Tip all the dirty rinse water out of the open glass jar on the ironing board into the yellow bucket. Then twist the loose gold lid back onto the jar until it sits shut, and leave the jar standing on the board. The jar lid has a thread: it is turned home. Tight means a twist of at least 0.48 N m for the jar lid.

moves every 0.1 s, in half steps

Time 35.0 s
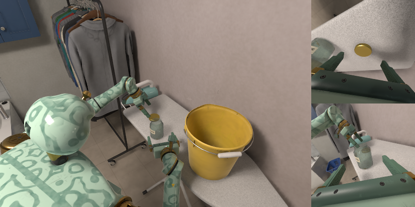C536 R497668415480516597598500521110e500698299 L485675470550587499501500600110e402642426

R484520573e480494560 L522544498
R482518572501498498500e484490557 L521540500500500500500
R484516564 L519534499
R487514550 L513526500
R489510537 L509518500
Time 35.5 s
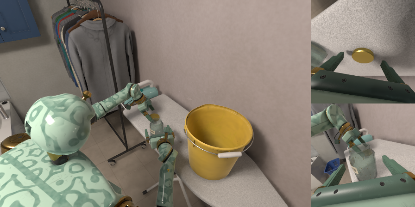C536 R493673433479515596598499522110e496696313 L490685470550587499501500600110e409644423

R492506528 L507512499
R496506520 L505510498
R499502511 L503506499
hold
hold
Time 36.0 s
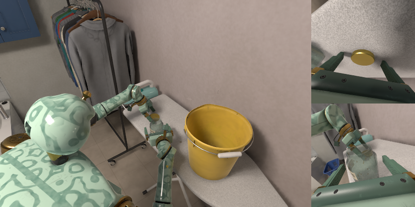C536 R492674437479515597598499522110e495694317 L491687470550586499501500600110e411644422

R499498497500500500460 L499498497500500500460
R498500499500500500460 L499498497500500500460
R498500499500500500460 L500498500500500500460
R498500499500500500490 L500498500500500500460
R500500500500500500490 L500498500500500500490
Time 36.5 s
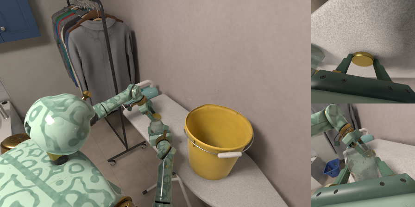C536 R492674437479515597598499521071e495694317 L491687470550586499501500600063e411644422

R500500500500500500490 L498498499500500500490
L498498499500500500490
hold
hold
hold
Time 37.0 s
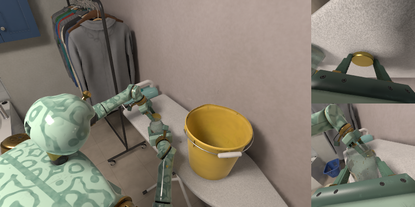C536 R492674437479515597598499521070e495694317 L491687470550587499501500600063e410644422

hold
hold
hold
hold
hold
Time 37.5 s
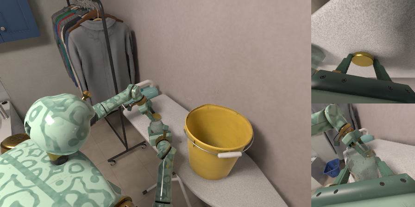C536 R492674437479515597598499521070e495694317 L491687470550587499501500600063e410644422

hold
hold
hold
hold
hold
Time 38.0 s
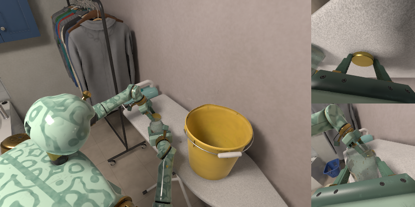C536 R492674437479515597598499521070e495694317 L491687470550587499501500600063e410644422

hold
hold
hold
hold
hold
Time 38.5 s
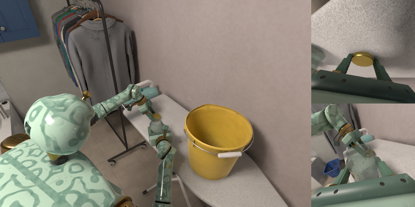C536 R492674437479515597598499521070e495694317 L491687470550587499501500600063e410644422

hold
hold
hold
hold
hold
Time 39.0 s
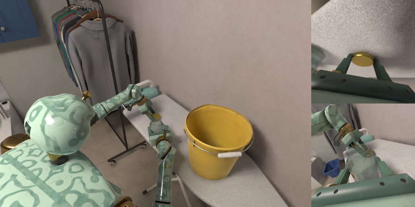C536 R492674437479515597598499521070e495694317 L491687470550587499501500600063e410644422

hold
hold
R499500497
hold
hold
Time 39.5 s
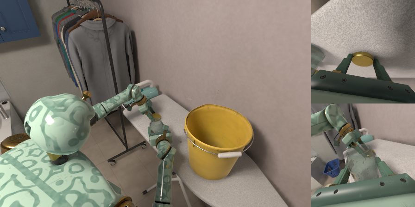C536 R492674437479515597598499521070e495694317 L491687470550587499501500600063e410644422

hold
hold
hold
hold
hold
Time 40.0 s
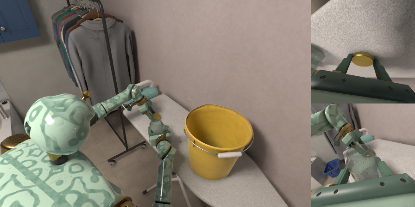C536 R492674437479515597598499521070e495694317 L491687470550587499501500600063e410644422

hold
hold
hold
hold
hold
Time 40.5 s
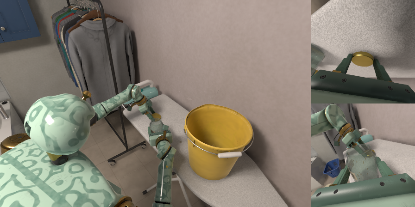C536 R492674437479515597598499521070e495694317 L491687470550587499501500600063e410644422

hold
hold
hold
hold
hold
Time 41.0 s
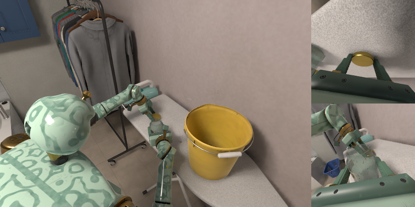C536 R492674437479515597598499521070e495694317 L491687470550587499501500600063e410644422

hold
hold
hold
hold
hold
